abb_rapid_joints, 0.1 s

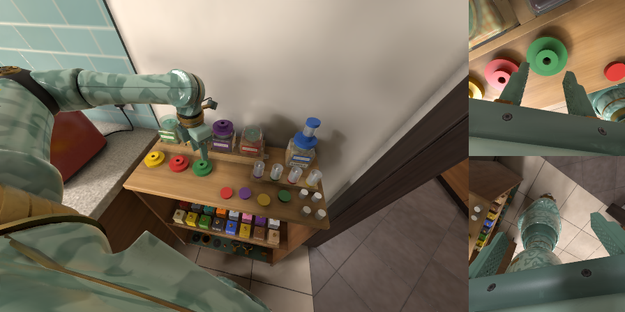R joints 160 74 -110 124 -116 151 -159, 299 -340 324, 0 -1 -100, -49 -87 1, 110. L joints 104 67 -100 122 122 -103 65, 411 301 88, 0 0 -100, -37 -93 0, 46. Torso joints 309. Base. Head 27 48. Camera 147 36 463, 59 31 -74, 46 -89 0
T_ROB_R: MoveAbsJ [160.5,74.4,-109.8,124.3,-115.5,150.9,-158.7], vmax, fine, tool0;
T_ROB_R: g_MoveTo 110.0;
T_ROB_L: MoveAbsJ [104.5,67.1,-99.5,121.8,122.0,-103.1,65.0], vmax, fine, tool0;
T_ROB_L: g_MoveTo 45.8;
Set_torso [309.0];
Set_base [0.0,0.0,0.0];
Set_head [27.3,48.0];

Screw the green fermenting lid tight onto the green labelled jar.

T_ROB_L: MoveAbsJ [102.8,67.4,-100.9,122.4,118.6,-100.3,73.6], vmax, fine, tool0;
Set_base [-0.1,0.1,0.0];
